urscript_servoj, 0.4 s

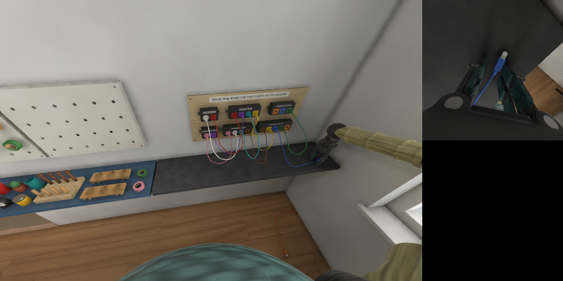R joints 110 79 49 81 -83 -69 69, 655 -777 740, 1 0 -100, -93 -36 -1, 34. Torso joints 574. Base. Camera 134 -31 1433, 76 -9 -65, -13 -99 -1
servoj([1.9121, 1.3708, 0.8628, 1.4137, -1.4526, -1.2040, 1.1979])
rq_move(178)
set_torso([0.574])
set_base([0.000, 0.000, 0.0000])

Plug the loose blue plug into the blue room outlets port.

servoj([1.9267, 1.3795, 0.8559, 1.4414, -1.5047, -1.1973, 1.2681])
rq_move(184)
set_base([0.000, 0.000, 0.0001])
